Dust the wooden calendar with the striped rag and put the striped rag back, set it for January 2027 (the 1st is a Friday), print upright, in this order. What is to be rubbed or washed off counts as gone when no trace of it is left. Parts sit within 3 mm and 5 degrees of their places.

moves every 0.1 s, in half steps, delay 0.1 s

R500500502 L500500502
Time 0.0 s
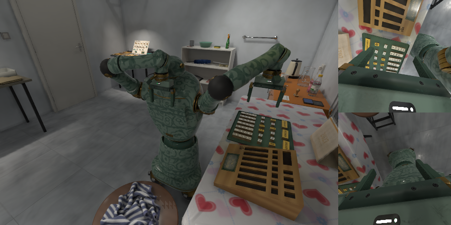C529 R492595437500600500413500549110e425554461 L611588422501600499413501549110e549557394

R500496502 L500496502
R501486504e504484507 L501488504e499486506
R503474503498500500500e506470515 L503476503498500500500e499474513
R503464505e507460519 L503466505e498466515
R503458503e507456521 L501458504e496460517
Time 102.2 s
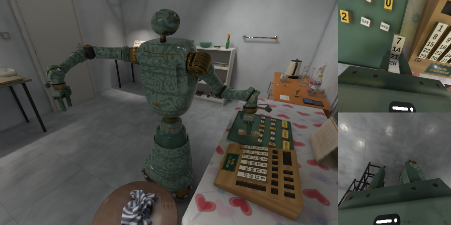C529 R342619474499600500499500600056e367545540 L611639432515599492450500413024e590605507

L458492403e540500412
L457492401498500499500e536498405
L457494401498500499500e531494400
L457494399497500497500e522492398
L457494399e513490396
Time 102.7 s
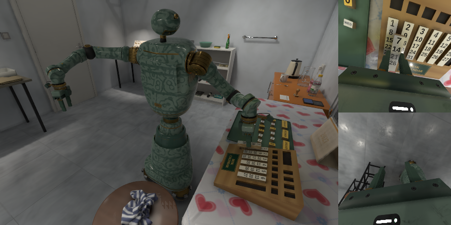C529 R342619474499600500499500600056e367545540 L599637405518598490451500413024e601604482

L457494401498502499500e503488396
L457494401496502499500e496488400
L455494400e488486400
L455496402498500499500e480484400
L457496401e470482404
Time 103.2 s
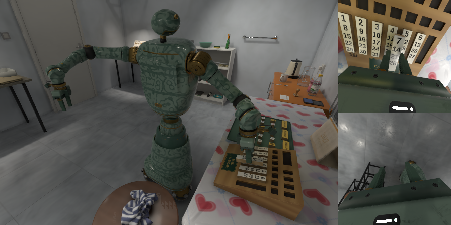C529 R342619474499600500499500600056e366545540 L587636378520597489450500413024e601600453

L460498403496502499500e462484413
L464504412e457492426
L480518443
L493528473498500500500
L500526492
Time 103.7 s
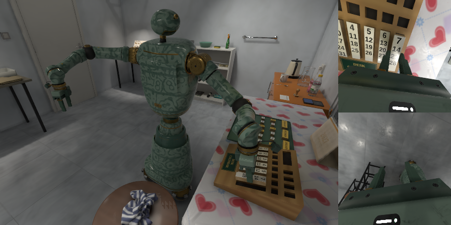C529 R342619474499600500499500600056e366545540 L580639357522597487450500413024e592597432

L501518498
hold
L500504500
hold
hold
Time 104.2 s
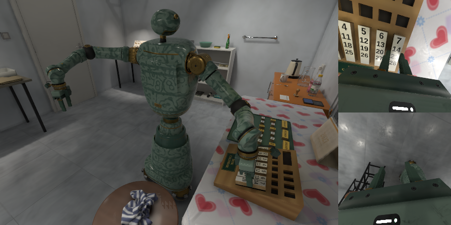C529 R342619474499600500499500600056e366545540 L580642356522597487450499413024e591598432

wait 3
L500500502500500502500
L500502502
L502504500500500502500
L502506500
L502508500
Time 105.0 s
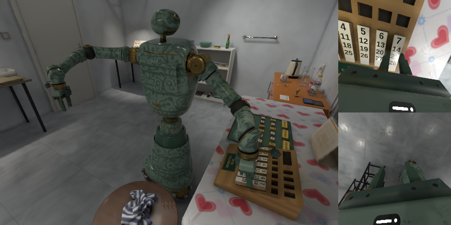C529 R342619474499600500499500600056e366545540 L580643356520597487450499413024e591599432

L502510500
L502510500
L502506500
hold
hold
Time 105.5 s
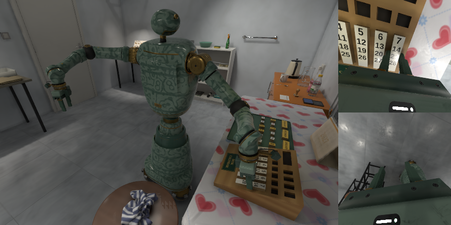C529 R342619474499600500499500600056e366545540 L580645356521597487450499413024e590599432

L500500502500500500510
L500500502500500500504
hold
hold
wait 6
L497482503
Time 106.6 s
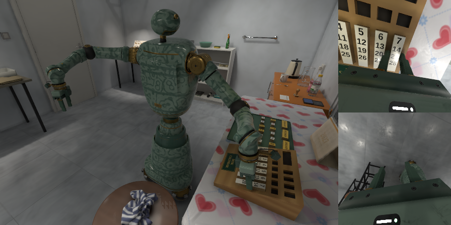C529 R342619474499600500499500600056e366545540 L580645356521597487450499413028e590599432

L496466509
L510458533502502501500
L525462560
L542480580503500503500e542504572
L554496592503500503500e535518590
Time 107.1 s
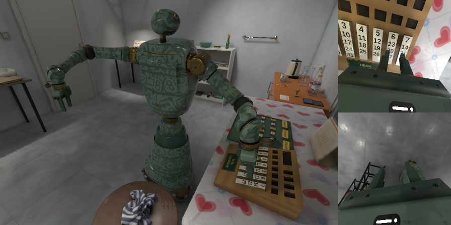C529 R342619474499600500499500600056e366545540 L583637365519597488449499414028e596597437

L559502597503500503500e528520598
L564504600505500503500e521518602
L563504598505500503500e512516600
L563504598505500503500e505512598
L561506598e499510597
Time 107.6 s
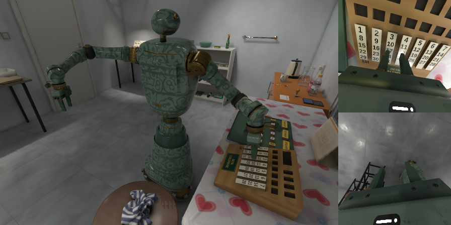C529 R342619474499600500499500600056e367545540 L599637391516598489449499414028e602602462

L561506598505500503500e492508595
L563506598e485506590
L563504598503500503500e480504587
L561506598503500503500e476502580
L561506596505500503504e474500570
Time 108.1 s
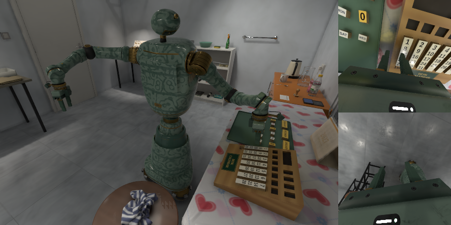C529 R342619474499600500499500600056e367545540 L616638417512599491449499414028e599604488

L563506596505502505500e474498562
L563508598505502505500e477496555
L563508598505500505500e479494550
L563506596505500503504e481492542
L562506594505500503500e484492535
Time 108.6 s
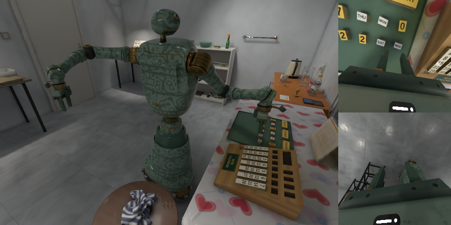C529 R342619474499600500499500600056e367545540 L632640443508600495448499415036e593604504

L562508594505500505500e488492528
L562508594503500505500e495490522
L563506596503500505505e498488517
L563506596505502505500e505486511
L562508594505502503500e510486506
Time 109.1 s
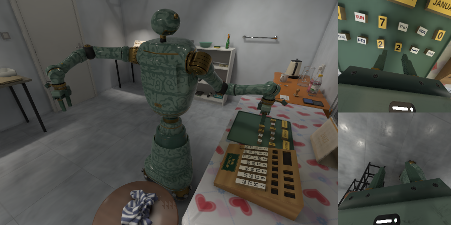C529 R342618474499600500499500600056e367545540 L649642468503600497447499415041e590601511

L561510590505500503500e515486501
L555514581505500503500e519486493
L536524555
L518530524502500500503
L506522507
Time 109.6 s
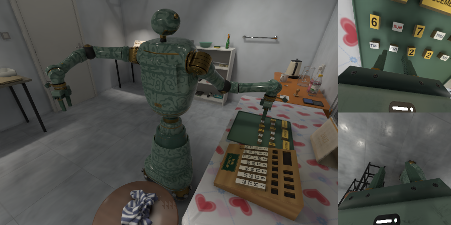C529 R342618474499600500499500600056e367545540 L662646488500600500447500415041e594598511

L502512500
hold
hold
hold
hold
hold
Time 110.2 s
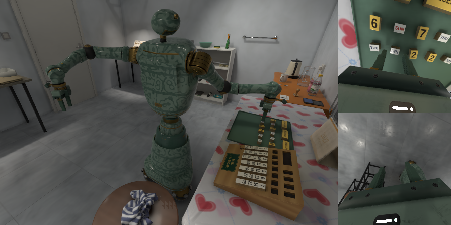C529 R342619474499600500499500600056e367545540 L662649488500600500447500415044e594599510

L502514500500502502500
L504528499500504502500
L503532497
L501528498
L500518500
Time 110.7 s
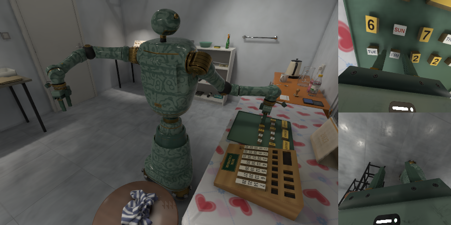C529 R342618474499600500499500600056e367545540 L663654488499600500445500416044e594600508

L500508500
hold
hold
L500498502500500500475
hold
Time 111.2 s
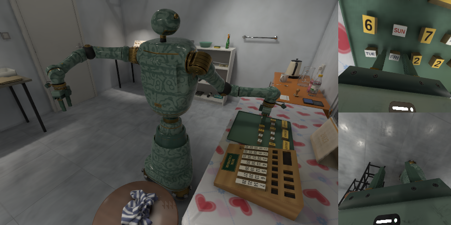C529 R342619474499600500499500600056e367545540 L663656488499600500445500416044e594601508

L500500500
hold
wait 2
L500486500498500500490
L500468498
L492446483e504490509
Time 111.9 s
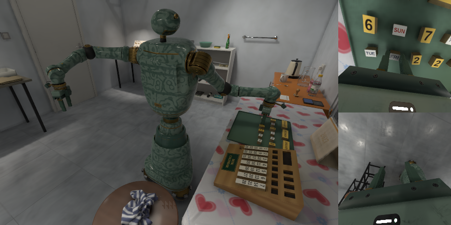C529 R342619474499600500499500600056e367545540 L662655488499600500445500416026e594600508

L483436463500500498500e500492510
L472450437499498496500e497500505
L462470414497498495500e495508497
L458482403495498495500e497512488
L457482401495498495500e502508485
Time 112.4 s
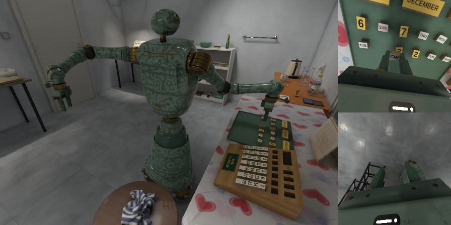C529 R342619474499600500499500600056e366545540 L657643475503600499446501416026e593600510

L457482401495500495500e506506482
L457484401495500495500e510506475
L457484399495498495500e513506470
L457482401495498495500e519502467
L458482403494498493500e520500462
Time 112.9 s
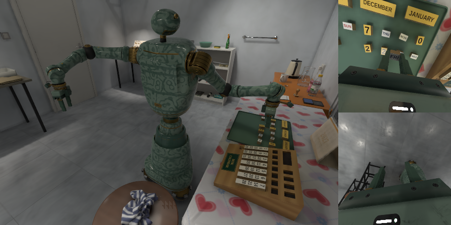C529 R342619474499600500499500600056e367545540 L646638449508600495447500415026e595602504

L458482405494498493500e521500458
L458482403494500493500e521500452
L458482403494500493500e522498445
L460482403494498493500e522496439
L460486403494498493500e521496435
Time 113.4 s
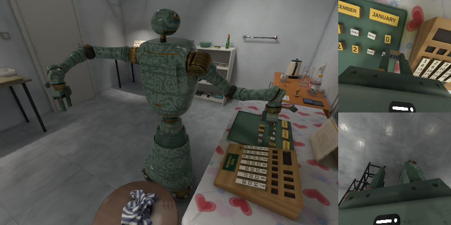C529 R342618474499600500499500600056e367545540 L634633423515599491448500414026e601601492

L462494404494498493500e512500433
L469504415494498491500
L484516444
L498526476
L504524493
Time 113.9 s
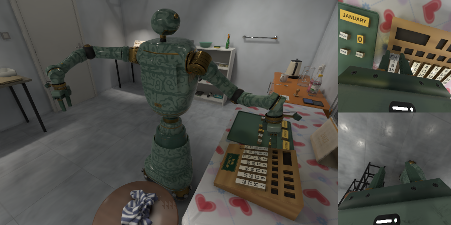C529 R342619474499600500499500600056e367545540 L626634400522597488450500413026e604601475

L504516499498500500500
L502508501
L502504501
hold
hold
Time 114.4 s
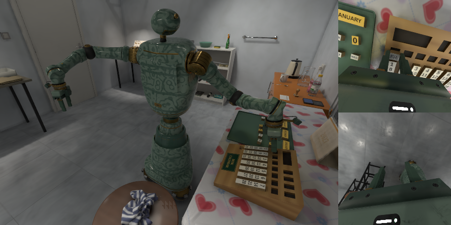C529 R342619474499600500499500600056e367545540 L626638399521597487450500413026e602603475

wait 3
L502498500
L503496497500500502500
L505496497
L504500499
L502504500
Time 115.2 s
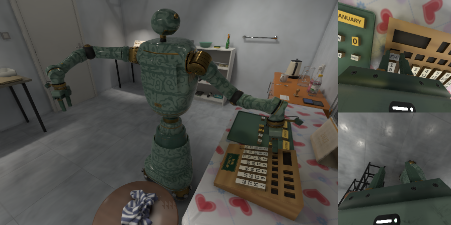C529 R342619474499600500499500600056e367545540 L627637398520597487450499413026e603603474

L502508500
L502508500
L502510500
L502510500
L502506500
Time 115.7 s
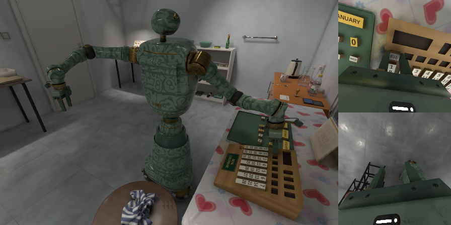C529 R342619474499600500499500600056e367545540 L628639398521597487450499413026e602603474

L500502500
hold
hold
L500500500500502500510
L500500500500502500504
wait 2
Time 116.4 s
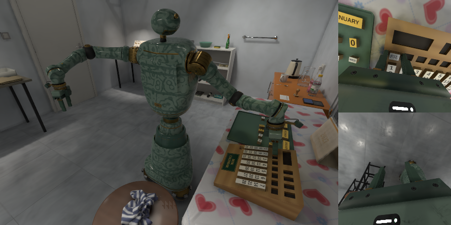C529 R342619474499600500499500600056e367545540 L628640398521597487449499414032e602604474

hold
hold
L497484503
L494470510
L497464532503502503500
L504470559506504509500e510488539
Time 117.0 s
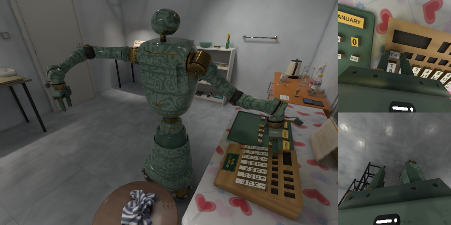C529 R342619474499600500499500600056e367545540 L627637399521597487449499414030e603602474

L514490583507504511500e498496558
L523514595509506512505e488502567
L527524601509506512500e481504566
L530528604509506512504e479504565
L529526602509506512500e477502559
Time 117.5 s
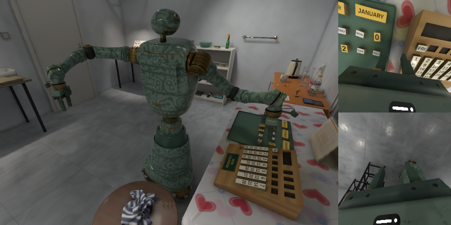C529 R342619474499600500499500600056e367545540 L631636420511599492445500416035e601602489

L529526600509506512504e477500551
L530528596509504510500e476502543
L527532584508504508500e477506532
L517534553
L508532523
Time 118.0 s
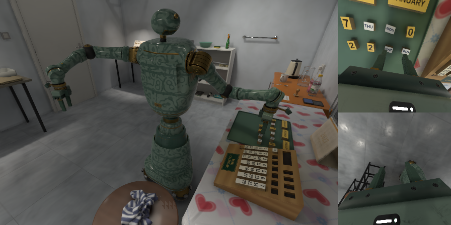C529 R342619474499600500499500600056e367545540 L639644446500600499441500419043e595603502

L502522508
L500510502500500500500
hold
hold
hold
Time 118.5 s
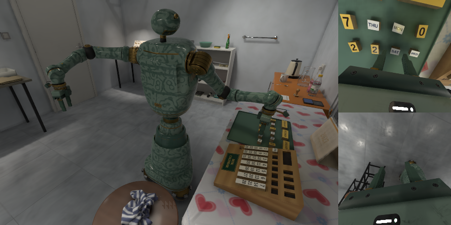C529 R342619474499600500499500600056e367545540 L640649449500600500441500419043e592605503

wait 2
L500514498500504500500
L500528498499506502500
L498534499
L500528500e485520487
L500518500
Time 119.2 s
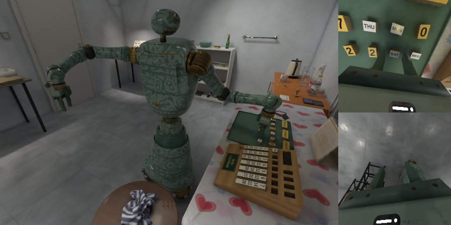C529 R342619474499600500499500600056e367545540 L639654449499600499439498421043e590607501

hold
hold
L500500502
L500500502500500500476
hold
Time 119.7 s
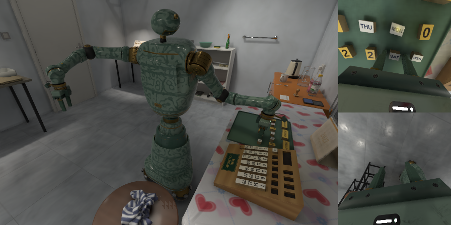C529 R342619474499600500499500600056e367545540 L639656449499600499439499421043e589609500

hold
hold
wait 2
L500484500500500500490
L499466496
L494442485499500496500
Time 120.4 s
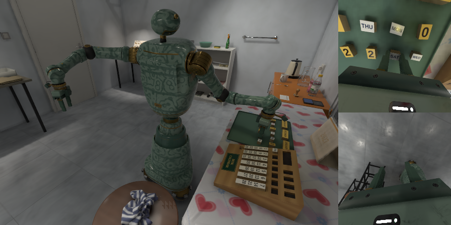C529 R342619474499600500499500600056e367545540 L639654449499600499439499421026e589609500

L487430464497498495500
L478438435494494491500e530478487
L471454415491492490500e525492467
L466462403491492488500e522498457
L465464401491492488500e525496451
